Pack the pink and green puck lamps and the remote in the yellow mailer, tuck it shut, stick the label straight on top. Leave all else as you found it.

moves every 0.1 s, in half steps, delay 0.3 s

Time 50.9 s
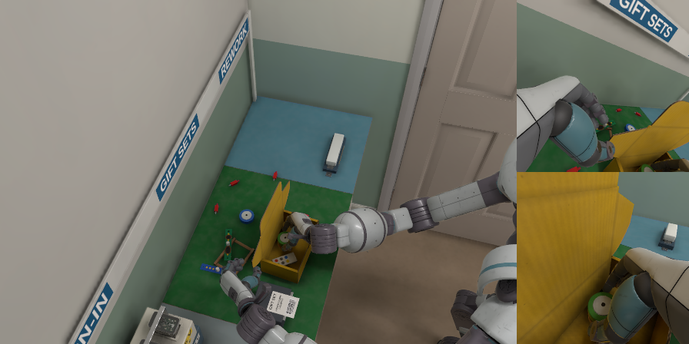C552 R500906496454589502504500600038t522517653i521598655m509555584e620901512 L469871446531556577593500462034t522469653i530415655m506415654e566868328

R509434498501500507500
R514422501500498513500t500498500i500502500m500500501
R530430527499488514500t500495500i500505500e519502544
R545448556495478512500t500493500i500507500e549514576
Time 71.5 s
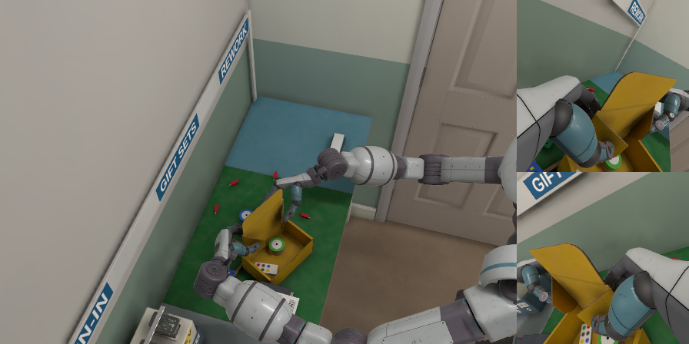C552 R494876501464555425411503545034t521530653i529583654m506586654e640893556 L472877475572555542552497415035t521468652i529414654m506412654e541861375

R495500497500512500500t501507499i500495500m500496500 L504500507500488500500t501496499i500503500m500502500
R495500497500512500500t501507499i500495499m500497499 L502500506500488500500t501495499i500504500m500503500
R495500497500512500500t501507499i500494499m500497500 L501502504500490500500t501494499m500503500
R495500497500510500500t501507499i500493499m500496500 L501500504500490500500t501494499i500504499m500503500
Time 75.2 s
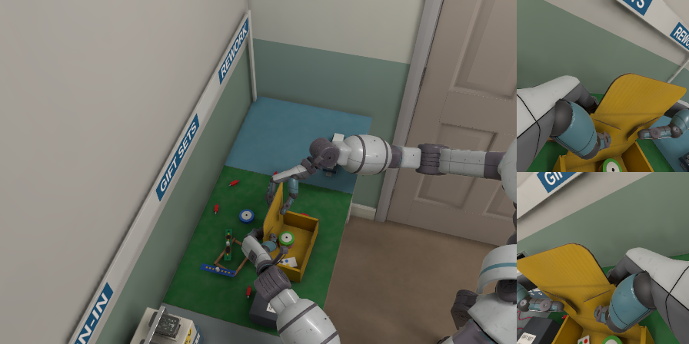C552 R495876506479556419404503527004t521544652i530569654m506570653e638886563 L486877478539556573589497455005t522453652i529428654m506428654e560871340

R510502499504498507500t501500500i501500500m501500500 L508502494502498509500t500501500i500499500m500499500
R513502502502498509500t500499500i501500500 L509502489502498509500
R511502507t500501500i500499500m500499500 L504500486
R510500512t500501499 L500500484
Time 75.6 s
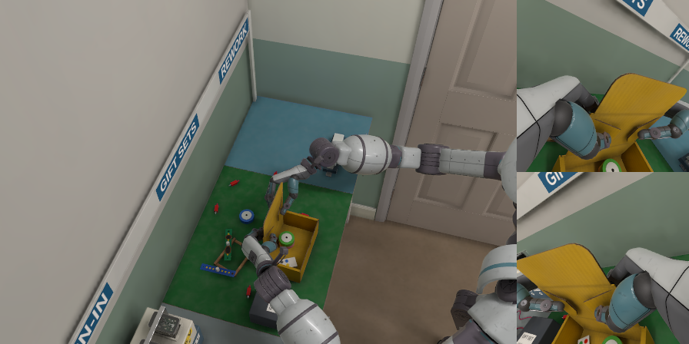C552 R495876506479556420404502526004t521545652i529569654m506570653e638886563 L486877478538555574590498456005t522453652i530428653m506428653e560872339

R509500513m499499499 L498500486t500499500i500501500
R510500515t499498499i500502499m500503499 L499500483t500503500i500497500m500496500
R511500517t499493500i500509499m500509499 L497500481t500510500i500491500m500491500
R511498522t499488500i500514499m500515500 L496500477t499516500i500486500m500488500
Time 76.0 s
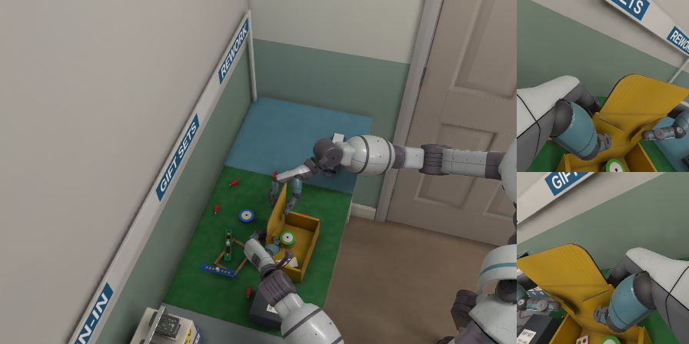C552 R497876507477556420403498526007t522543653i530571654m506570654e641887564 L487877475535556575590502457009t522455652i530426654m506426653e563872336

R511500525t500488501i500514500m500511501 L494502474i500488500m500492501
R509502529t500493501i500505501m500503502 L490502472t500505501i500497501m500499501
R507502530t500493501i500502501m500501501 L485500470t500501501i500500501m500499501
R507500533t500499500m500502500 L483498470t500499501i500502500
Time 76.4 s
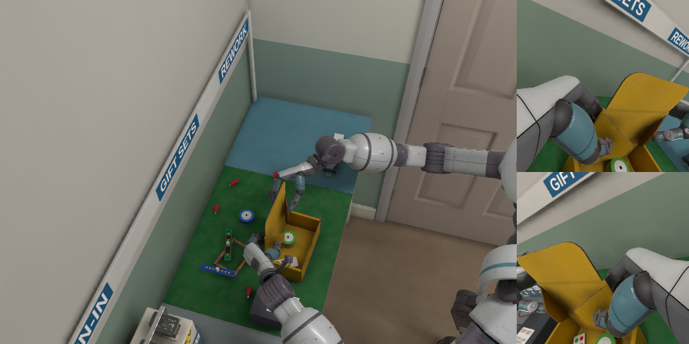C552 R499876510477556420403498526019t521537652i530577654m506576653e644887566 L486877472535556575590502456022t522462652i530420654m506420653e564871334

R504500533t501503500m499500500 L481500471t500499500i500502500m500501500
R504500533t501503500m499500500 L485494473t500498500m500501500
R508500535t501508499i500496499m500497499 L487486469t501493499i500504499m500502499
R501502541500498500500t500502500i500499500m500498500 L486468465500500503500t500498500i500502500m500501500e499474477
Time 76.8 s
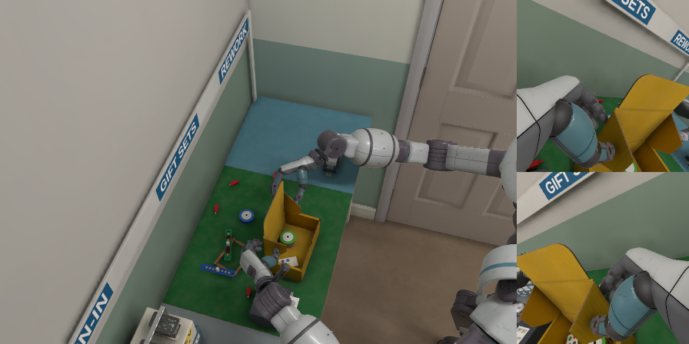C552 R501876517478556420403498526039t521526653i530586654m506585654e647886568 L483877465535556575590502457037t521471653i530413655m506415655e565870331

R482506550502494499500t500504500i500496500m500496500 L486450462495498507500t500497500i500503500m500501500e497464471
R451512541502488499500t500503501m500496501 L491432474490494513500t500493498i500506499m500503499e491454474
R423518526502486499500i500496500m500495500 L500420497486492520500t500501500i500501500m500501500
R409526501502484499500t500504500i500496500m500495500 L504414515481490524500i500498500m500499500
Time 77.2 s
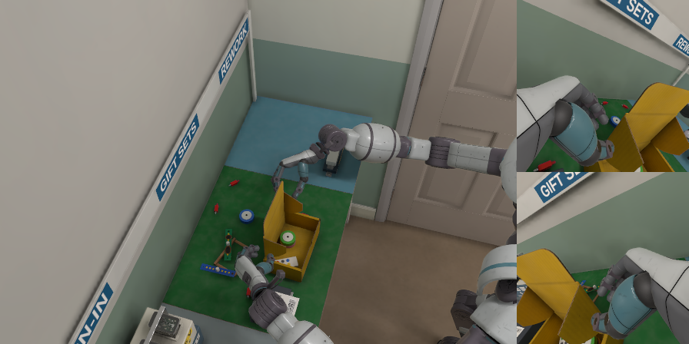C552 R503876524478556420403498525031t522532653i530584654m506583654e649885570 L480875459535556575590502456031t522467653i530416654m506416654e565867328

R414534479502484499500t500505500i500496500m500495500 L506412519479490525500t500504501
R431540453502488499500t499505500i500496500m500495500 L509414523481490527500
R452542434503492497500t499505500i500496500m500495500 L512420529481490527500
R467542421504494499500t500505500i500496500m500496500 L519432544481490527500
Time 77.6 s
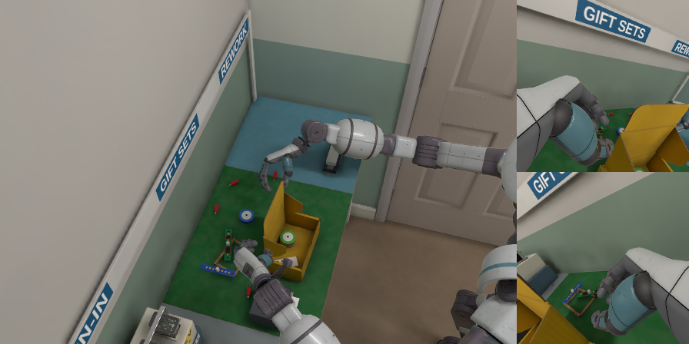C552 R491879531486556419401498516024t522535654i530580654m505578654e632879565 L479860455525566571591509460026t521464652i530419654m506418654e562857324

R474542417503496500500t500505500i500496500e474510460 L526446565481490527500
R477542420501496502500t500504500i500496500e479512463 L532466581482490526500
R480538430500496500500t500505498i500497499m500498499 L535484591484492521500
R483528443t501512496i500493498m501496498 L535498591486494517500e462512582
